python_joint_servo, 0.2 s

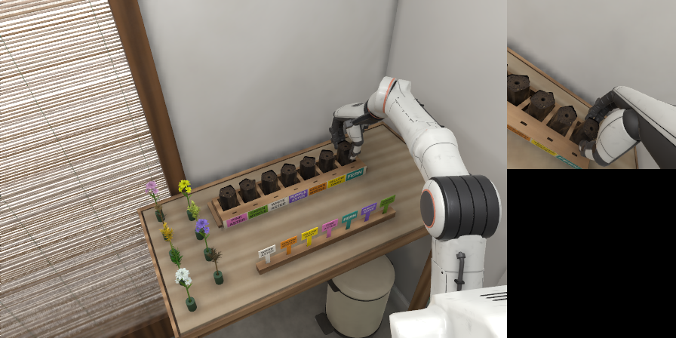R joints 20 24 79 7 52 -48, 744 -166 89, -1 1 -100, 100 7 -1, 42, tips 22 34 177, 33 97 178, 9 96 178, -15 61 79, -31 59 72. Torso joints 341. Base. Camera -79 356 918, 70 -19 -68, -33 -94 -8
arm.servo_j([0.346, 0.420, 1.382, 0.125, 0.908, -0.843])
arm.gripper.move(0.042)
arm.move_thumb(0.022, 0.034, 0.177)
arm.move_index(0.033, 0.097, 0.178)
arm.move_middle(0.009, 0.096, 0.178)
arm.move_ring(-0.015, 0.061, 0.079)
arm.move_little(-0.031, 0.059, 0.072)
torso.move(0.341)
base.move(0.000, 0.000, 0.000)

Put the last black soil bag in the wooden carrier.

arm.servo_j([0.346, 0.423, 1.402, 0.143, 0.880, -0.849])
arm.gripper.move(0.027)
arm.move_thumb(0.023, 0.045, 0.175)
arm.move_index(0.033, 0.091, 0.177)
arm.move_middle(0.009, 0.092, 0.176)
arm.move_ring(-0.014, 0.061, 0.079)
arm.move_little(-0.030, 0.059, 0.073)
